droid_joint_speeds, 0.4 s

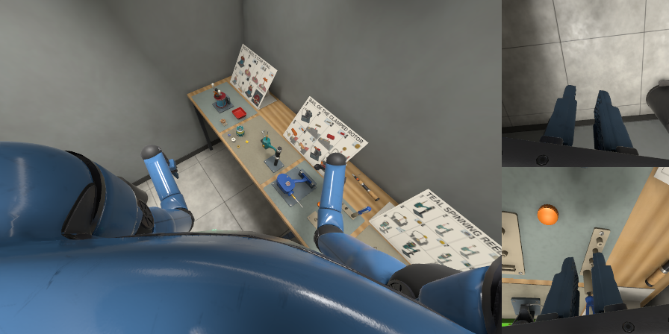R joints 5 13 82 -21 -100 102, 488 -334 129, -13 -34 -93, 94 -35 0, 19. L joints 43 9 91 0 -99 -13, 381 496 132, 0 0 -100, -50 86 0, 23. Torso joints 830. Base. Camera 94 14 936, 47 10 -88, 21 -98 0

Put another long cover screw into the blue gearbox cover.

[0.44, 0.18, -0.56, 0.03, 0.27, 0.36, 0.80, 0.00, 0.00, 0.00, 0.00, 0.00, 0.00, 0.75, 0.000, 0.000, 0.000, 0.000]
